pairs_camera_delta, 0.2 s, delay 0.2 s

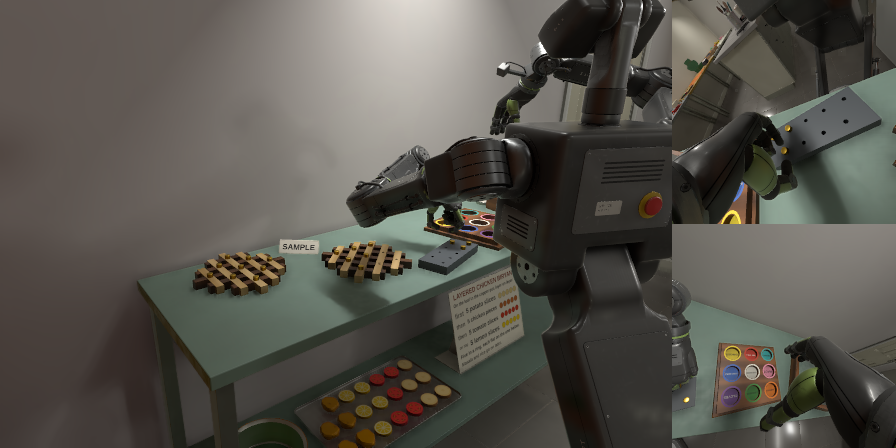R 478 -255 1245, 0 95 32, -22 -32 92, 96, tips 15 -12 123, 21 106 124, 4 106 125, -13 107 122, -28 104 102. L 308 23 1262, 0 95 32, -84 -17 51, 13, tips 17 -27 106, 18 -67 108, 6 -43 74, -10 -41 66, -22 -39 60. Base. Camera 484, 0 -95 -32

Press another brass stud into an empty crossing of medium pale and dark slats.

R: position x=+0 y=+0 z=+0 thumb thumb_x=+0 thumb_y=+0 thumb_z=+0 | L: position x=+29 y=+15 z=+5 rotation rx=-0.1 ry=+5.3 rz=+1.9 grip=+1 thumb thumb_x=+0 thumb_y=+0 thumb_z=+0 index index_x=+0 index_y=+0 index_z=+0 middle middle_x=+0 middle_y=+0 middle_z=+0 ring ring_x=+0 ring_y=+0 ring_z=+0 little little_x=+0 little_y=+0 little_z=+0 | base forward=+0 left=+0 turn_left=+0.0
